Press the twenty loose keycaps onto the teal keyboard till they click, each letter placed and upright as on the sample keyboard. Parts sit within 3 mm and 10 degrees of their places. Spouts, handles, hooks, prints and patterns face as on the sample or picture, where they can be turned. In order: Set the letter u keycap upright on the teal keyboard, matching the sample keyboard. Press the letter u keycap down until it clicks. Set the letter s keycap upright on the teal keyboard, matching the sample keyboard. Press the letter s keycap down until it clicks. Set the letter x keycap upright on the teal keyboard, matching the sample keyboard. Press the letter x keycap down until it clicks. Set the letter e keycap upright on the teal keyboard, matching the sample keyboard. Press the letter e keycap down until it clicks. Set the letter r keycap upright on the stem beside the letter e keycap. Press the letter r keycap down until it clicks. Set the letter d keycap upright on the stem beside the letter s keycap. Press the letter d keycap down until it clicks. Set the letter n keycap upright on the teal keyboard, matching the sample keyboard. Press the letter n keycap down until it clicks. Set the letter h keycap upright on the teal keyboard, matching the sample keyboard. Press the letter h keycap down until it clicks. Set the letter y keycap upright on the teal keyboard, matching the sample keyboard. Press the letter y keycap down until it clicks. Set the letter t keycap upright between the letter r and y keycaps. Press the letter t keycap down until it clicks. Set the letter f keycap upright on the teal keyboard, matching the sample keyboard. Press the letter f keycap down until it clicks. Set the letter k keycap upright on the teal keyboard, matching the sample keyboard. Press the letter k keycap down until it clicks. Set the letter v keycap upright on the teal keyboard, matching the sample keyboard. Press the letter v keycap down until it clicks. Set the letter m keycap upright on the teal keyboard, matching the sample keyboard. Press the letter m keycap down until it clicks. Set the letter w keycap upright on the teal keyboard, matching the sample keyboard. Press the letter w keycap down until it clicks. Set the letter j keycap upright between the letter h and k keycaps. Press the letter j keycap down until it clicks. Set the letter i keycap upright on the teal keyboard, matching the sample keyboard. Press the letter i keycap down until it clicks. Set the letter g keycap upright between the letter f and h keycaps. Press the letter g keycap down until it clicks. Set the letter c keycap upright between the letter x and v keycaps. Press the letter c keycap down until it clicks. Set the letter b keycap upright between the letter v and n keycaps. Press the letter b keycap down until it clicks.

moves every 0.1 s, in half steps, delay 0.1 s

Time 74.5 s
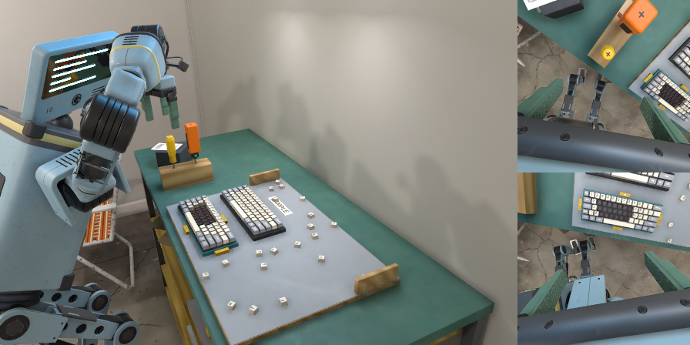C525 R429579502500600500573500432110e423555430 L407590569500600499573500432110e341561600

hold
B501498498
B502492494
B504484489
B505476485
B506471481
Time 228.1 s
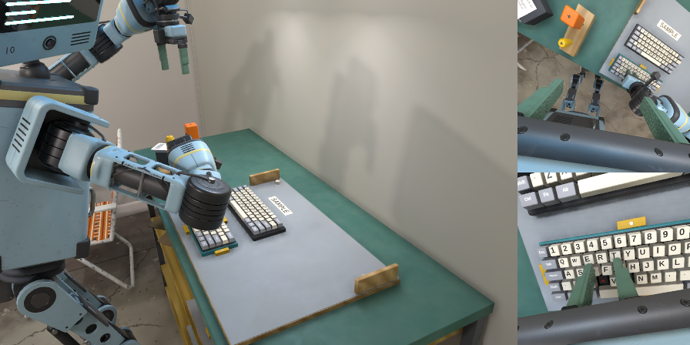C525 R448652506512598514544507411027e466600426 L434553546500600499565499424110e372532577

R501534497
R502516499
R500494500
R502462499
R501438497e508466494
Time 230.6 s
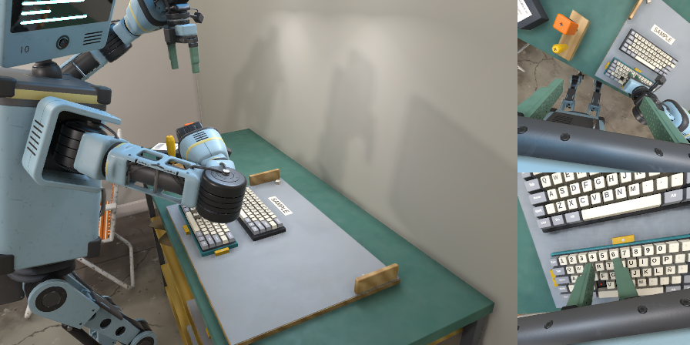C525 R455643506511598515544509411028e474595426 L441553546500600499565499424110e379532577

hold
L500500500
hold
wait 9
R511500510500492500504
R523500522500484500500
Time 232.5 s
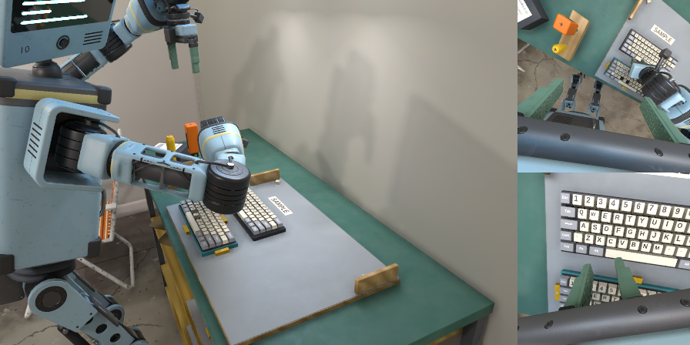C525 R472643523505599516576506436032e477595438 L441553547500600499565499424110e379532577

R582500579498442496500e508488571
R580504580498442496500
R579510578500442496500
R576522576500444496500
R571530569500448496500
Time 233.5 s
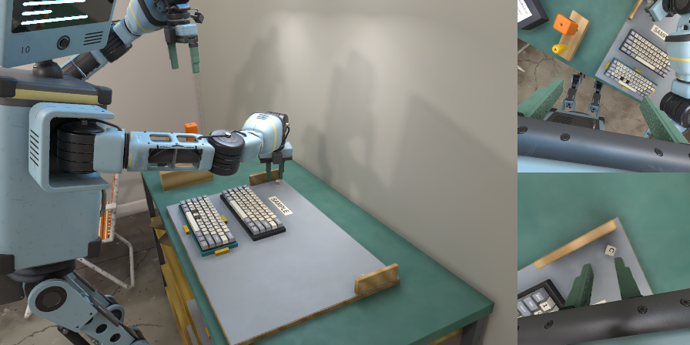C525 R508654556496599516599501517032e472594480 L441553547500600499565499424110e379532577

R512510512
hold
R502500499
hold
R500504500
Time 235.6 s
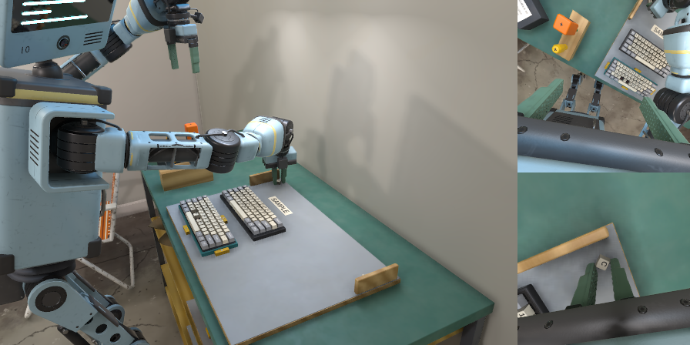C525 R511659556496599516597500524021e469595485 L441553547500600499565499424110e379532577

R504504489
hold
hold
R500500500
hold
R499500498500500500513
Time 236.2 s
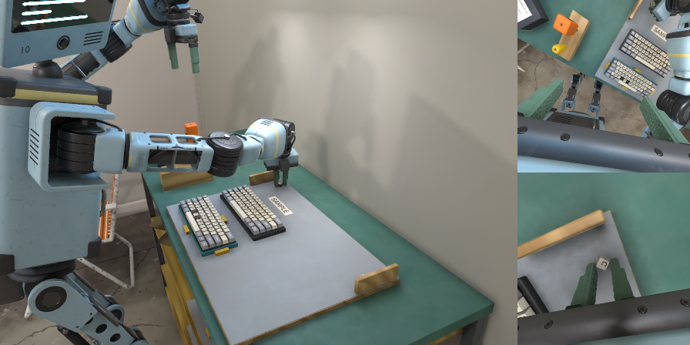C525 R512659553496599516597500524021e470596482 L441553547500600499565499424110e379532577

hold
R500502500
hold
hold
hold
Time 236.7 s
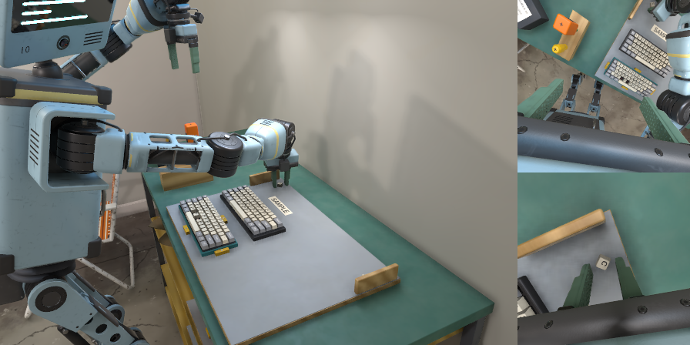C525 R512659553496599516597500524034e470596481 L441553547500600499565499424110e379532577

R501492502500512500494
R500484504500526500500e505488496
R501476508500542500500e506484495
R502474510500558500500
R502484510500564500500
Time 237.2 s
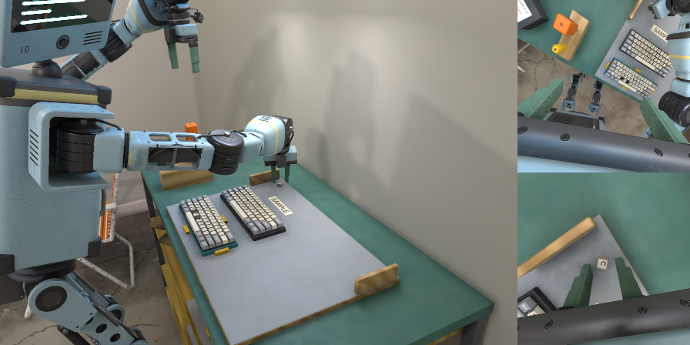C525 R512655554500599517600500499034e471594481 L441553546500600499565499424110e379532577

R504492509500562500500
R501508506500550500500
R500520504500534500500
R499522503500516500500
R501518502
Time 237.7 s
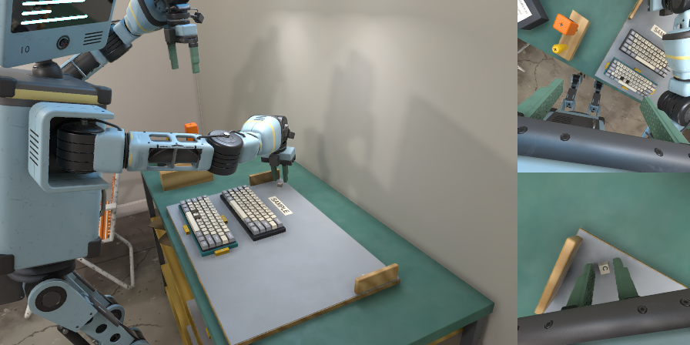C525 R512657556507599515590500456028e470594482 L441553547500600499565499424110e379532577

hold
R500502500
hold
hold
R502500499500500500482
hold
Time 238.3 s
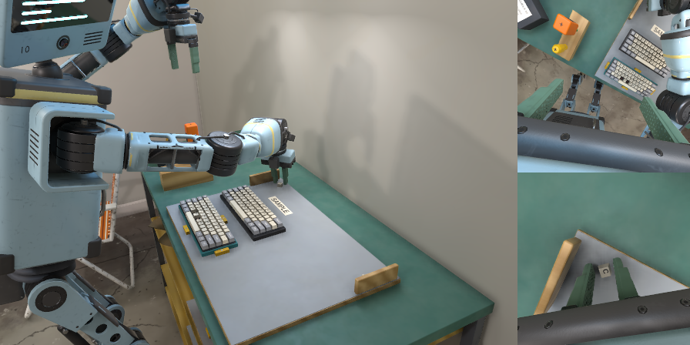C525 R512658556507599515589500455028e470595482 L441553547500600499565499424110e379532577

R500500500
hold
R497498499
R487492491500496500495
R473486479500490500500
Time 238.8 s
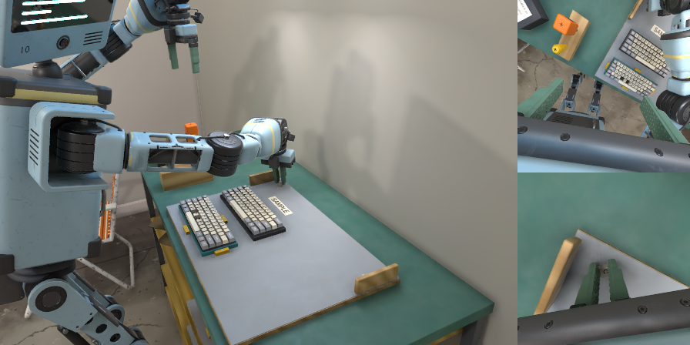C525 R512658556507599515590500456014e470595482 L441553547500600499565499424110e379532577

R453476464500482500500e526496431
R435468453501478502500e528492420
R419464442501474502500e524494412
R408466436499468503500e518496413
R401474431498466501500e513496417
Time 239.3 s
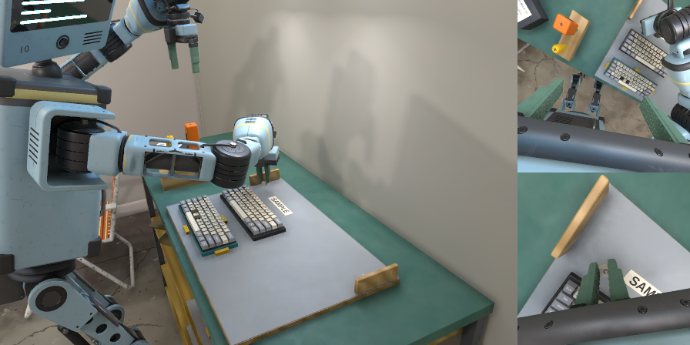C525 R492649542504598517597500477014e477594458 L441553547500600499565499424110e379532577

R397482428498464501500e507496422
R394492425499462503500e502498427
R394496425499464503500
R394502425499464503500
R395502427498462501500
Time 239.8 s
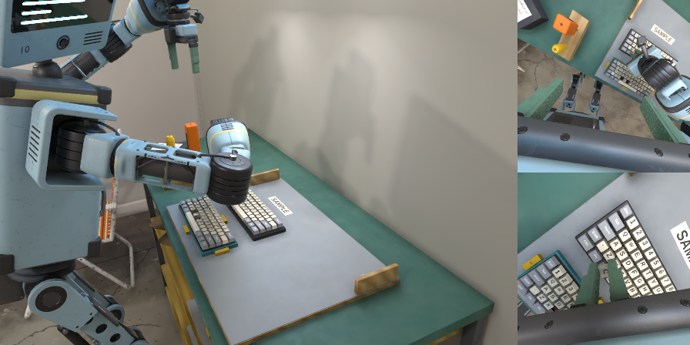C525 R466646525499598517600500507014e477594442 L441553546500600499565499424110e379532577

R401506431498466501500
R410512435498470501500
R432514452499476503500
R452514467499482503500e496500482
R475510483500490500500
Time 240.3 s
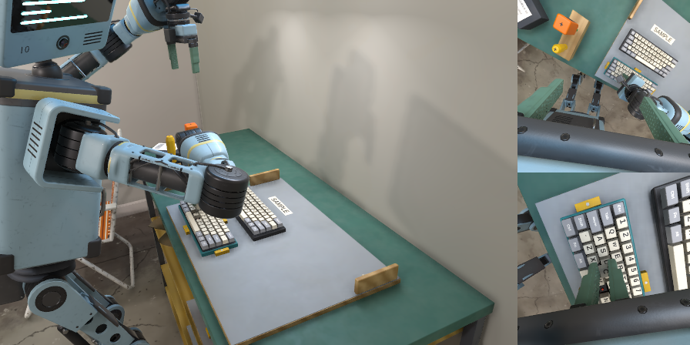C525 R442649508493599515593501536014e475595429 L441553546500600499565499424110e379532577

R490504493500496500500
R497502499
hold
hold
R500504500
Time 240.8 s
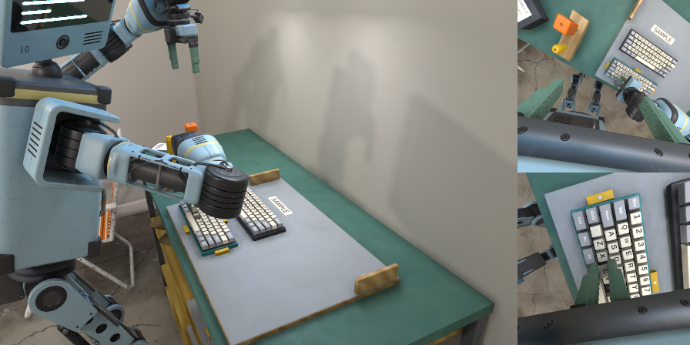C525 R441649507493599515593501537014e475595429 L441553547500600499565499424110e379532577

R501510502500502500500
R499514503
R500514500
R500510500
hold
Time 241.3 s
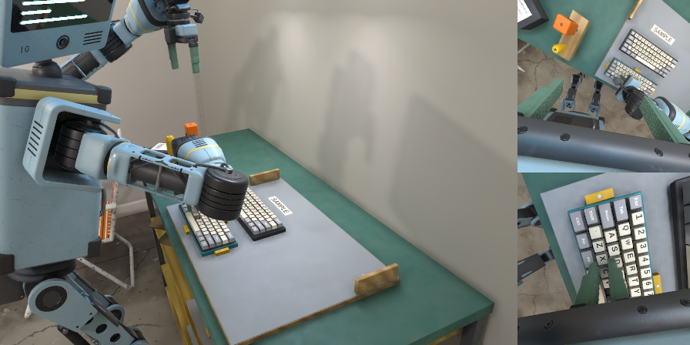C525 R440652507493599515593501537014e475596429 L441553547500600499565499424110e379532577

hold
R500502500500500500514
R500500500
hold
hold
hold
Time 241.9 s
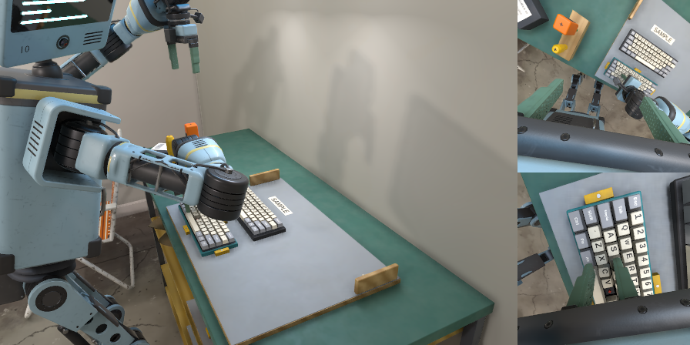C525 R441652507493599515593501537028e475596429 L441553547500600499565499424110e379532577

hold
R495496498499500503500
R487492495498500505500
R478492490497498508500
R470498487496498511500
R480510489497498508500
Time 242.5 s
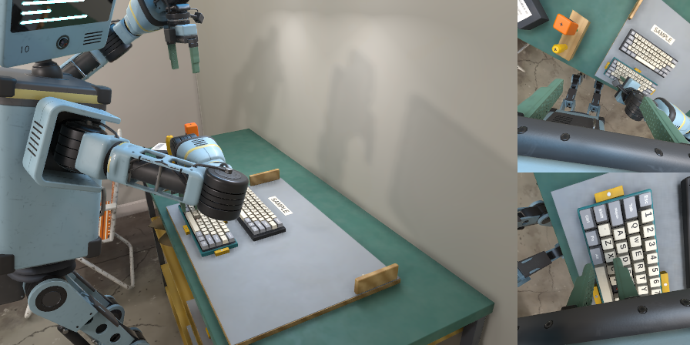C525 R436651506488598513593507537028e475597429 L441553547500600499565499424110e379532577

R493522494
R501528497
R500538496
R500536496
R500536496
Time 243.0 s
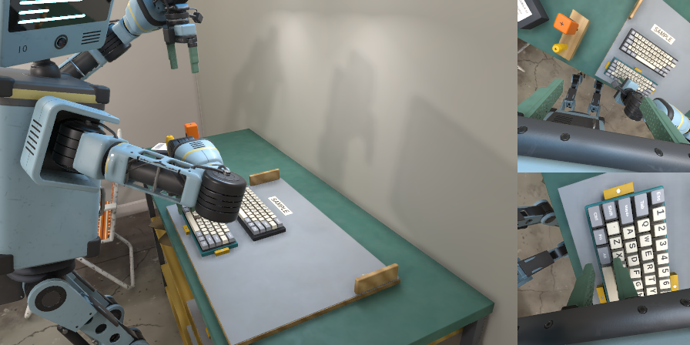C525 R435652505488598514592505538027e474597428 L441553546500600499565499424110e379532577

hold
hold
R501516497
R501496497
R514490492496502506500
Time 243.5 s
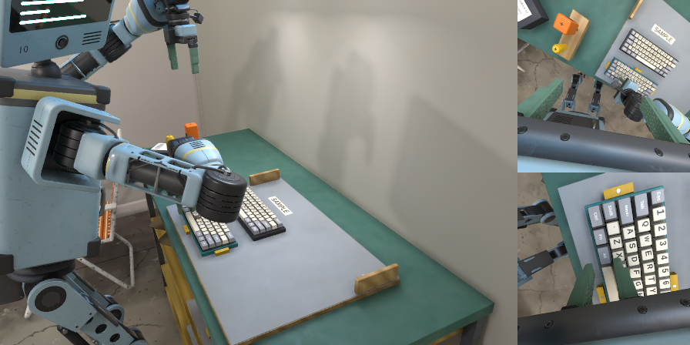C525 R435652505487598513592507538028e474597429 L441554547499600499565499424110e379532577

R530486480499504503500
R552484465500506500500
R574486454501508497500
R594492445501508497500
R605498435501510497500
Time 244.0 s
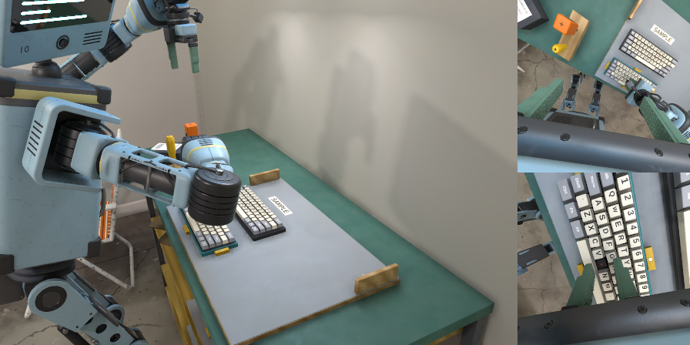C525 R449648497489598514594506533028e472591417 L441553546500600499565499424110e379532577

R609500431501510497500
R608500434502510495500
R608500434502510495500
R608502434500510496500
R610502433500512496500
